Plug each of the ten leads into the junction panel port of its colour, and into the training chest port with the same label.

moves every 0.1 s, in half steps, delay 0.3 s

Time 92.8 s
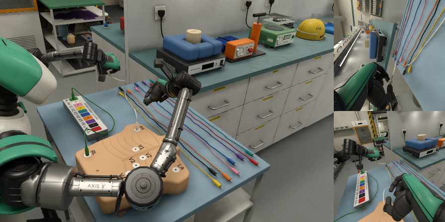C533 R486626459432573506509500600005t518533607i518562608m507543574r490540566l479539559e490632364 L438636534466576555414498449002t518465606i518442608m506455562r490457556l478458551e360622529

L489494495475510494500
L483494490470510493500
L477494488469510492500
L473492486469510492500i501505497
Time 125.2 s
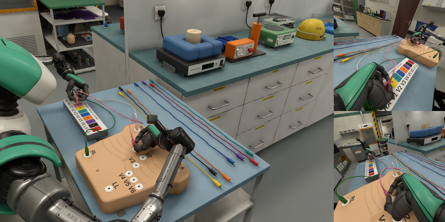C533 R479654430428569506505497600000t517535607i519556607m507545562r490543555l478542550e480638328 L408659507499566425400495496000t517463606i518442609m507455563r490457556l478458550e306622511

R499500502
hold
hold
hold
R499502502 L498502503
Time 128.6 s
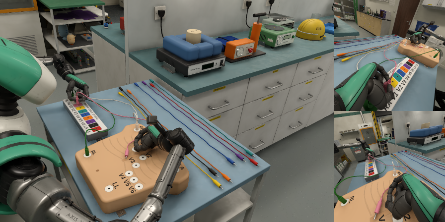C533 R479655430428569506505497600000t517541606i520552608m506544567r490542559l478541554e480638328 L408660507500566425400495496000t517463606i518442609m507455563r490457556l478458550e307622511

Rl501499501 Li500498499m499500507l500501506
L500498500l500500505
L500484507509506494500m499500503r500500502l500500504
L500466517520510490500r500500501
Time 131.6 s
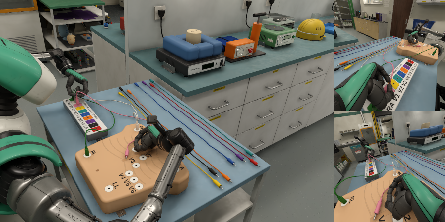C533 R479655430428569506505497600000t517541606i520552608m506544568r490542560l479540555e480638328 L408656508499573432400500501000t518463606i519443608m507457574r490460566l478461560e306622511

L500524500t498502501
L499526502t498497500i500503500m500500499r500500499l501500499
Lt499492498i501507498m500500497r500500497l501500497
Lt500486494i502512494
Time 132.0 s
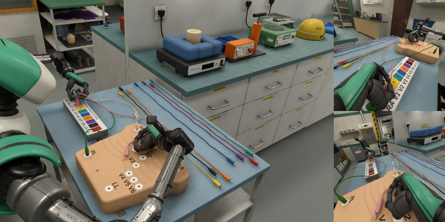C533 R479654430428569506505497600000t517541606i520552608m506544568r490542560l479540555e480638328 L408658508500573432400501501000t519463605i519444606m507457574r490460566l478461560e306622511

Lt500483491i503515492m500500497r500500497l501500497
L497522500t500485493i502513494m500500497
R499486502494506495500t500499500i499500500m500500502r500499501l500500501 L497514500t500494498i501506498m500500499r500500499l500499500
R497470500488512489500t500495500i499505500m500499504r500498503l500500502 L498504499499502502500t499500500i501500500m500500502r500500502l500500501
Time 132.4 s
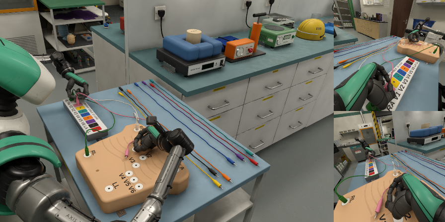C533 R479655430428569506506497600000t517541606i520552608m506544568r490542560l479540555e480638328 L408659508500573432400501501000t520463604i519444605m507457572r490460564l479461557e307622511

R494460498485516484500t500491501i499510500m500500505r500499505 L498494499t499502500i500499500
R494458495481518481500i498509500m500499504l500500502 L498484499t499503500i500498500r500500501
R493464492480520480500i499506500m500500502r500500502l500500502 L499466504
R495474494480522480500m500500501r500500501 L499452514t498502501i499497501m500500501r500500501l500500501
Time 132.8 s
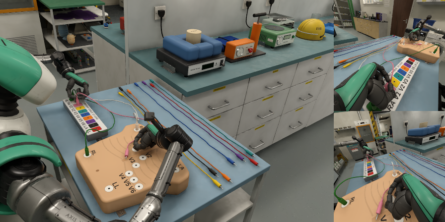C533 R479652430430572506510501600000t517539606i519554608m506544570r490541562l479540556e479636327 L408659508499573432400500501000t522463604i520444605m507457570r490460563l479460557e307622511

R494484495480522480500l500500501 L501442523t498502501i499497502m500500502r500500502l500500502
R494490495480520480500 L500436527t498502501i499497502
R494492495480518480500l500499501 L499442524t498501501
R494492495480520480500 L500454520t499501501l500500501
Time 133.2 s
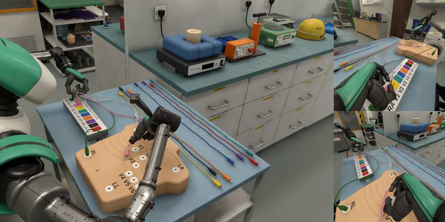C533 R478644429444583505528514595007t517531607i518563608m506543574r490540566l479540558e479631326 L408651510499573432400500501002t520466605i519441606m507457572r490460564l479461558e308622512

R494494495480520480500t500501500 L501474513
R494498495479520482500 L499490504
R495498496479520482500 Lm500500501
R495498496480520480500
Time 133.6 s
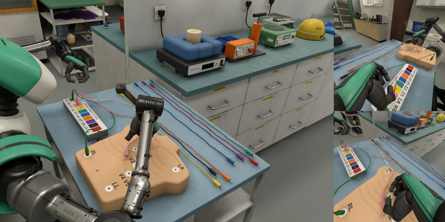C533 R477643427457590499545522587007t517531607i518563608m506543574r490540566l478539559e481628329 L408640515499573432400500501005t518467606i518439607m507457574r490460566l479461559e310624515

R494500495480520480500
R494500495480520480500e512476531
R495498496480520480500
R495498496480520480500
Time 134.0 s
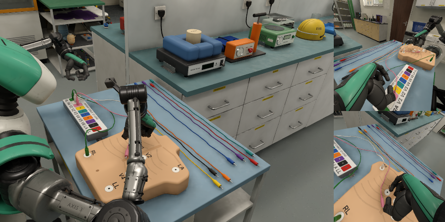C533 R476642426469595491561527575006t517532607i518563608m506543574r490540566l478539560e484624335 L408639515499573432400500501005t518468606i518439607m507457574r490460566l479461560e310624515

R495500496480520480500e510474540
R495502496480520480500e506464539
R494502495480520480500e502456534 L500500500
R494502495480520480500e501456536
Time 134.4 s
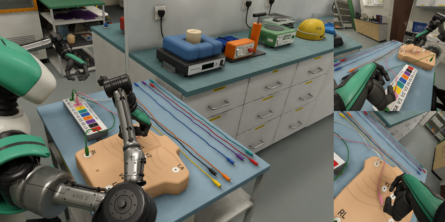C533 R476642425479596482574528562006t517532607i518563608m506543574r490540566l478539560e486621341 L408639515499573432400500501005t518468606i518439607m507457574r490460566l479461560e310623515

R494502498480520480500e496452539
R494504498480520480500e493450544
R495504496479520482500e487442538
R495506496479520482500e480434537
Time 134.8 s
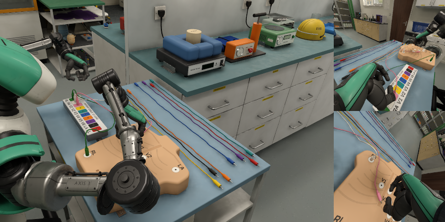C533 R475643424491594468587523543006t517532607i518563608m506543574r490540566l478539560e486609351 L408639515499573432400500501005t518468606i518439607m507457574r490460566l479461560e310624515

R495508496480520480500e472428539
R495512496481522481500e468434544
R497512498481522481500e467442548
R497514498481520481500e467448552
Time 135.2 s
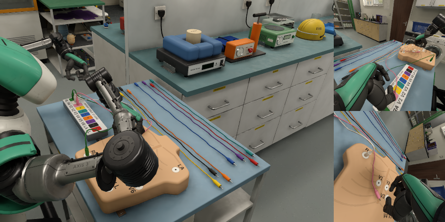C533 R474643423497590456594517528006t517532607i518563608m506543574r490540566l478539560e484599357 L408639515499573432400500501005t518468606i518439607m507457574r490460566l479461560e310623515

R498514496483516483500e471462546
R498510496487512488500e476474537
R498506499492508494500e486486522
R500500500
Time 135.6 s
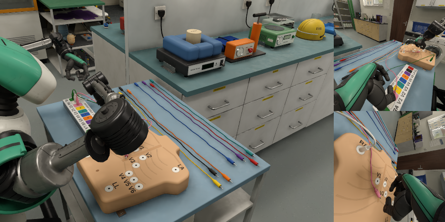C533 R474646422502583444599506511006t517532607i518563608m506543574r490540566l478539560e477586368 L408639515499573432400500501005t518468606i518439607m507457574r490460566l479461560e310623515

hold
hold
R497520508500502500500e494494515
R495538514500504500500e486490529
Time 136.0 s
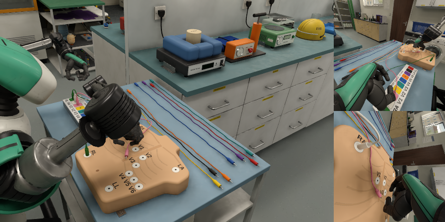C533 R474647421503579438600500505006t517532607i518563608m506543574r490540566l478539560e473583373 L408639516499573432400500501005t518468606i518439607m507457574r490460566l479461560e310624515

R496538509e491496526
R499530502500502500500
R500524493
R500520493
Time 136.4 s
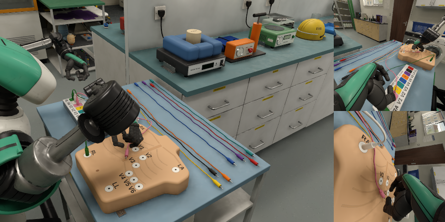C533 R473652422502579438600500503006t517532607i518563608m506543574r490540566l478539560e472582376 L408639515499573432400500501005t518468606i518439607m507457574r490460566l479461560e310624515

R501512496
Rt501500500
Rt501505498i501496499m500500499r500500499l501500499
Rt502509496i502490496m500500497r500500497l501500497
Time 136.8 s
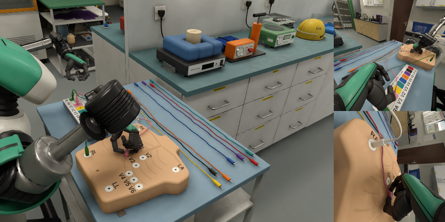C533 R473657422501579438600500502006t517532606i518563607m506543574r490540566l478539560e473583378 L408639515499573432400500501005t518468606i518439607m507457574r490460566l479461560e310624515

Rt502512495i502488495
R497502500m500500497r500500497l501500497
Rm500500497r500500497
R498502499t502509495i502489496m500500497l501501498
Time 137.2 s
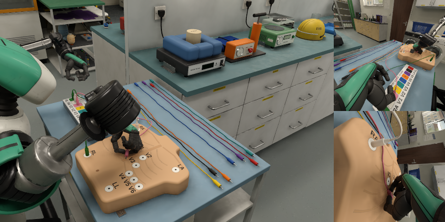C533 R473658422501579438600500502001t518536604i519560606m506543572r490540565l479539558e473583378 L408639515499573432400500501005t518468606i518439607m507457574r490460566l479461560e310624515

Rt502510495i502489495m500500497r500500497l500500498
Ri502488495m500500497l500500498
R498502499m500500497r500501497l500500498
R498500499
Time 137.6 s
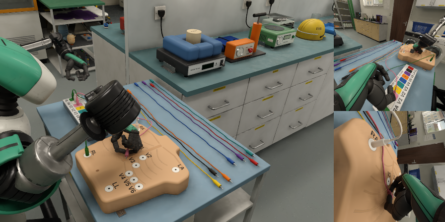C533 R473657422501579438600500502000t518537605i518560606m506543568r491540561l480539555e473583378 L408639515499573432400500501005t518468606i518439607m507457574r490460566l479461560e310624515

R494486501504494505500m500501498r499501498l500501499
R492472504510490510500
R492462504513488509500t501509494i502491495m500501498r499501499l500501499
R492462501512488511500t500505496i501495497l500501499
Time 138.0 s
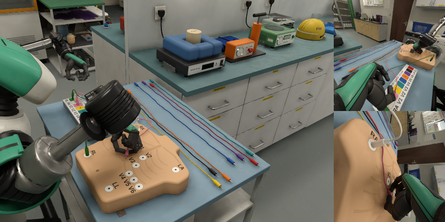C533 R473657422501579438600500502000t518537605i518560607m506543565r491541558l479539553e473583378 L408639515499573432400500501005t518468606i518439607m507457574r490460566l479461560e310624515

R496466502513488512500t500504497i501496498r500501499
R500470503515486513500r500502499l500501499
R503474502514486515500
R506476502515484516500t500505498i501495498e504508451
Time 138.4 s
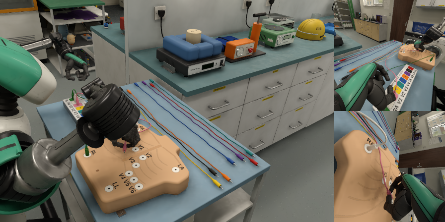C533 R471651423500584445599507511001t518536606i518559607m506545563r490541557l478541551e473582370 L408639515499573432400500501005t518468606i518439607m507457574r490460566l479461560e310624515

R512478501517484515500
R513480499518484516500
R514484501520482517500
R517486500520480517500
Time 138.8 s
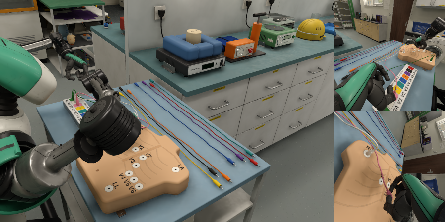C533 R472645424496589454596516523001t518536605i519559607m506545562r490543556l478542551e474583359 L408639515499573432400500501005t518468606i518439607m507457574r490460566l479461560e310624515

R517486500519480519500
R517484500520482520500e514550453
R520486500521482518500e511552454
R521488498521480518500
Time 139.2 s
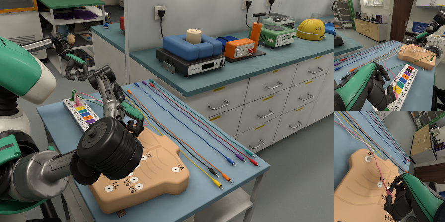C533 R475641424491594466590523538001t518536606i519559607m506545562r490543556l478542551e476589347 L408639515499573432400500501005t518468606i518439607m507457574r490460566l479461560e310623515

R519488501520480520500
R519490501520480520500
R519494501521480518500
R519496501521480518500
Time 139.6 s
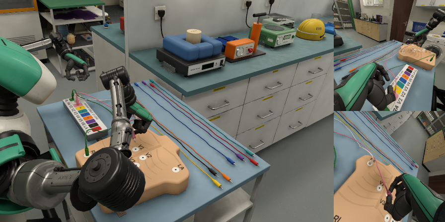C533 R479638425480596480578528557001t518536606i519559607m506545562r490543556l478542551e478601335 L408639515499573432400500501005t518468606i518439607m507457574r490460566l479461560e310624515

R520498503519482519500
R520500503519482519500
R520504503521480518500
R520506503521480518500
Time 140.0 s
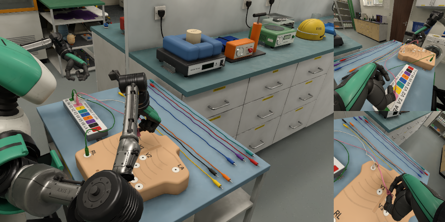C533 R483637426469594491564528572001t518536606i519559607m506545562r490543556l478542551e478608330 L408639515499573432400500501005t518468606i518439607m507457574r490460566l479461560e310624515

R520506503520480520500
R519506504520480520500
R518508506521482518500
R516510505521482518500
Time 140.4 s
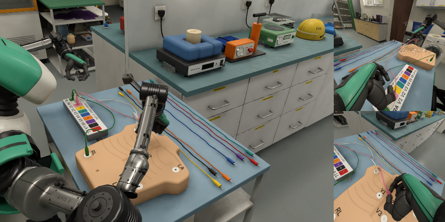C533 R487638426458591498550525583001t518536606i519559607m506545562r490543556l478542551e478612327 L408639515499573432400500501005t518468606i518439607m507457574r490460566l479461560e310624515

R512510504519482519500
R506510505519482519500
R492514504520482517500e503512500
R475520504520482517500e501512498
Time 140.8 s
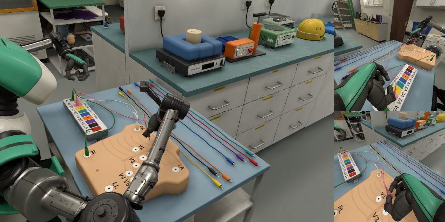C533 R490640428446584504534518592001t518536606i519559607m506545562r490543556l478542551e478617327 L408639515499573432400500501005t518468606i518439607m507457574r490460566l479461560e310624515

R462526502517484517500
R456532503514486515500
R458528504512488511500
R460522503508492506500
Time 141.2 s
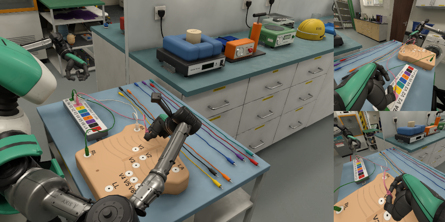C533 R487643429433574507518506598001t518536606i519559607m506545562r490543556l478542551e479621327 L408640515499573432400500501005t518468606i518439607m507457574r490460566l479461560e310624515

R474512501
R492504501502500501500
R500500500
hold
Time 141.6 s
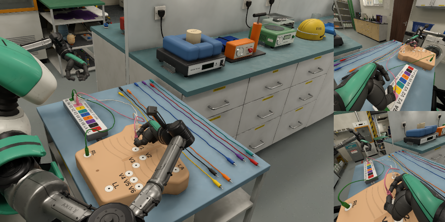C533 R479649430428569507510500599001t518536606i519559607m506545562r490543556l478542551e479623326 L408639515499573432400500501005t518468606i518439607m507457574r490460566l479461560e310624515

hold
hold
hold
R501498498
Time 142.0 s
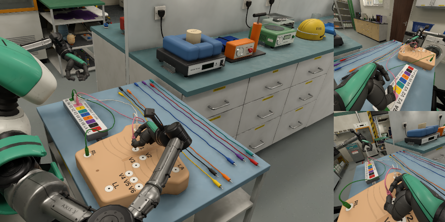C533 R478649430427568508510500599001t518536606i519559607m506545562r490543556l478542551e478624325 L408639515499573432400500501005t518468606i518439607m507457574r490460566l479461560e310624515

hold
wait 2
R500506500500498503500
R502514501501498506500
R502514501
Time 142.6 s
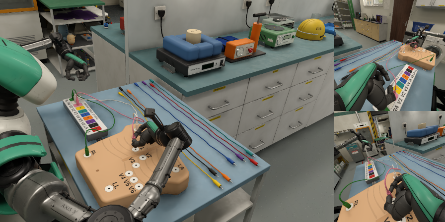C533 R478649430427568508510500599001t518536606i519559607m506545562r490543556l478542551e478624325 L408639515499573432400500501005t518468606i518439607m507457574r490460566l479461560e310624515

R501510498
R501506498
hold
R500502500
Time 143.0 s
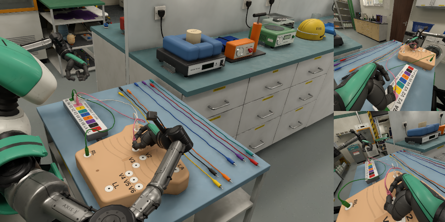C533 R478651430425566507509500600001t518536606i519559607m506545562r490543556l478542551e479624326 L408639515499573432400500501005t518468606i518439607m507457574r490460566l479461560e310624515

R500502500
R500502500
R503502500
R503504500
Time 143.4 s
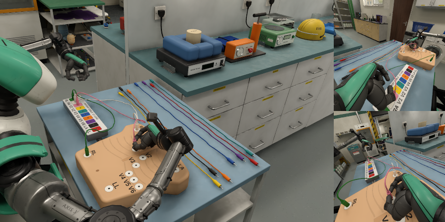C533 R478652430426566507509500600001t518536606i519559607m506545562r490543556l478542551e479625326 L408639515499573432400500501005t518468606i518439607m507457574r490460566l479461560e310624515

R503504500
hold
Rt500506498i500494497
Rt501507497i501493496
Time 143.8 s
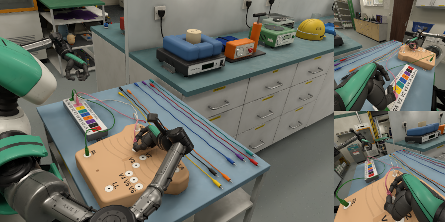C533 R479653430426566507509500600001t518536606i519559607m506545562r490543556l478542551e479625326 L408639515499573432400500501005t518468606i518439607m507457574r490460566l479461560e310624515

Rt501509496i502492496
Rt501510495i502491495
Rt500509496i501492496
Rt500507496i500493496
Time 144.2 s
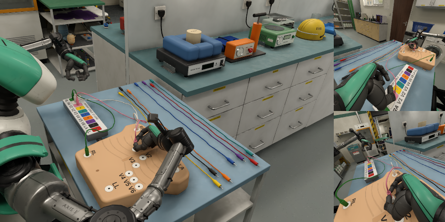C533 R479653430426566507509500600001t518536606i519559607m506545562r490543556l478542551e479625326 L408639515499573432400500501005t518468606i518439607m507457574r490460566l479461560e310624515

Rt500511494i501489494
Rt502515491i503486491
R501502498t502517489i504484490
Rt502518489i504483490
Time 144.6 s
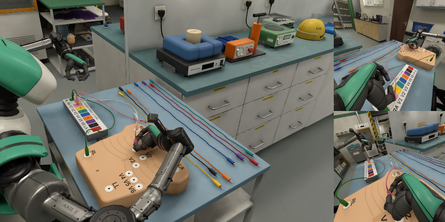C533 R479653430426566507509500600001t518536606i518559607m506545562r490543556l478542551e479625326 L408639515499573432400500501005t518468606i518439607m507457574r490460566l479461560e310624515

hold
R498504499
hold
hold
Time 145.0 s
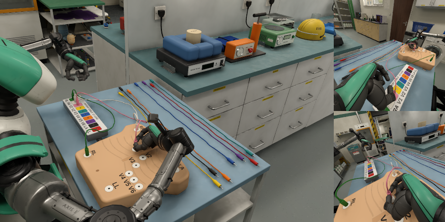C533 R479653430426566507509499600001t518536606i518559607m506545562r490543556l478542551e479625326 L408639515499573432400500501005t518468606i518439607m507457574r490460566l479461560e310624515

R501504498
R501506498
hold
R498508499
